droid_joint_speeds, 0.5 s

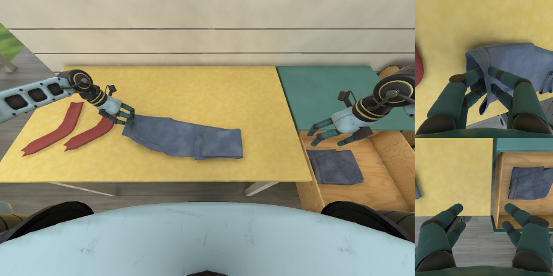R joints 99 98 -102 126 -93 88 -62, 345 -392 971, 0 0 -100, 0 -100 0, 69, tips 19 -43 131, 19 43 131, -19 42 131, -19 -42 131. L joints 88 66 -110 86 -71 62 -77, 485 338 870, 1 -30 -95, 0 -95 30, 0, tips 18 13 128, 19 1 131, -19 2 128, -19 18 130. Torso joints 722. Base. Head 0 62. Camera 117 0 1403, 47 0 -88, 0 -100 0

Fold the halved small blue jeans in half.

[-0.01, 0.00, 0.01, 0.00, 0.00, 0.00, 0.00, 0.37, 0.000, 0.000, 0.000, 0.000, 0.000, 0.000, 0.000, 0.000, 0.000, 0.000, 0.000, 0.000, 0.19, 0.01, 0.07, 0.22, -0.01, 0.16, 0.26, 1.00, 0.000, 0.000, 0.000, 0.000, 0.000, 0.000, 0.000, 0.000, 0.000, 0.000, 0.000, 0.000, -0.001, 0.000, 0.000, 0.000, 0.00, 0.00]
